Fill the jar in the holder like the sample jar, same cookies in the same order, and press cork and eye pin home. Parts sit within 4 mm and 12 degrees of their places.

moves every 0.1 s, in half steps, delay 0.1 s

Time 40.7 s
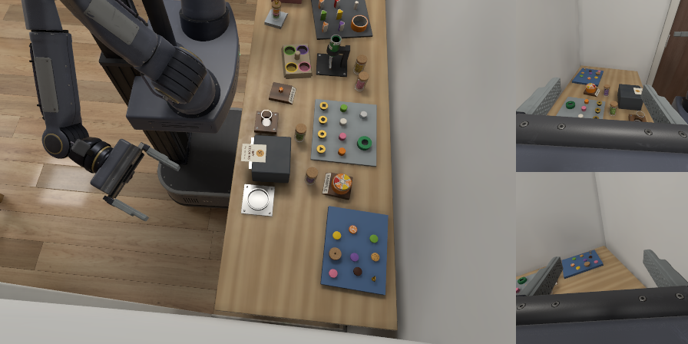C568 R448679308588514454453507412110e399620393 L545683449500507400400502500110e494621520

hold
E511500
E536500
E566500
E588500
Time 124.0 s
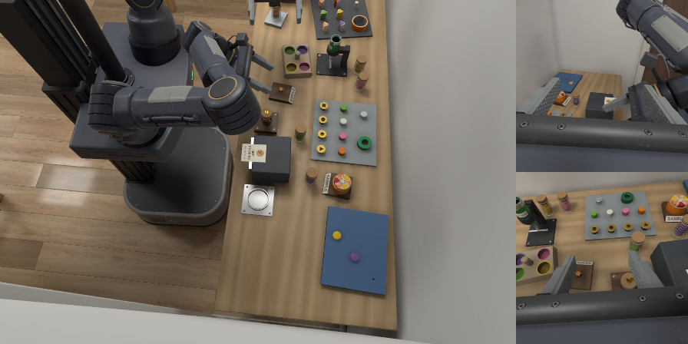C568 R505719407579560491489500401070e485654344 L508683425500507400400502500110e456621496

hold
hold
hold
hold
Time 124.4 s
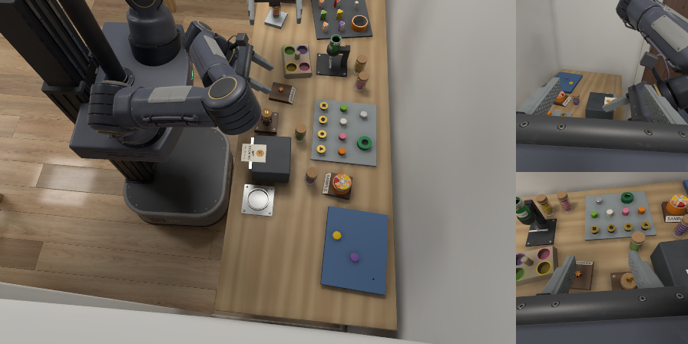C568 R505719407579560491489500401070e485654344 L508683425500507400400502500110e456621496

done
